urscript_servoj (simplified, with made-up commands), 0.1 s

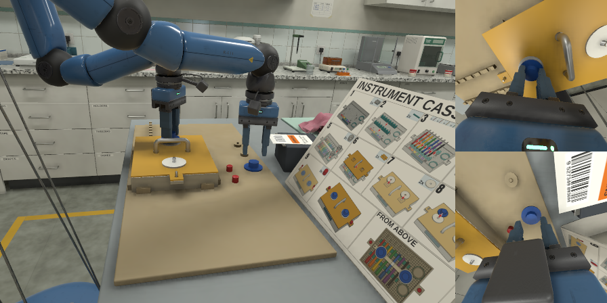R joints -18 45 40 0 -84 -57, 647 -34 65, 0 0 -100, 96 -26 1, 38. L joints -22 6 104 0 -110 169, 437 69 83, 0 0 -100, -54 -84 0, 26. Torso joints 782. Base. Camera 395 -731 355, 23 90 -38, 97 -23 6
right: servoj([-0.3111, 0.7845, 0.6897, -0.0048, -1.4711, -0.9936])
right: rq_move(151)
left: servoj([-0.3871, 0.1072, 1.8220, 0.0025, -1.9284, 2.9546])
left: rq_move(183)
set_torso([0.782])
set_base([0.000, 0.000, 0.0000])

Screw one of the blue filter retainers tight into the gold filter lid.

right: servoj([-0.3109, 0.7864, 0.6858, -0.0047, -1.4692, -0.9938])
left: servoj([-0.3867, 0.1039, 1.8111, 0.0028, -1.9151, 2.6753])
left: rq_move(255)
set_base([0.000, 0.000, -0.0002])
